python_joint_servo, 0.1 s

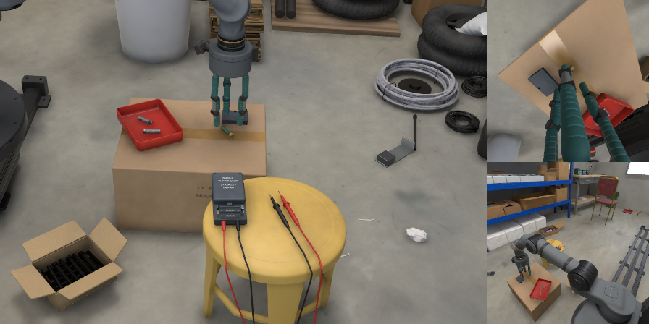R joints -14 8 75 53 -17 60 -19, 701 88 247, 0 -1 -100, 16 -99 1, 50. Torso joints 244. Base. Camera 735 -1348 1243, 1 78 -62, 100 3 5
arm.servo_j([-0.245, 0.139, 1.314, 0.929, -0.291, 1.050, -0.327])
arm.gripper.move(0.050)
torso.move(0.244)
base.move(0.000, 0.000, 0.000)

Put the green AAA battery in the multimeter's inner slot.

arm.servo_j([-0.248, 0.144, 1.313, 0.938, -0.283, 1.026, -0.323])
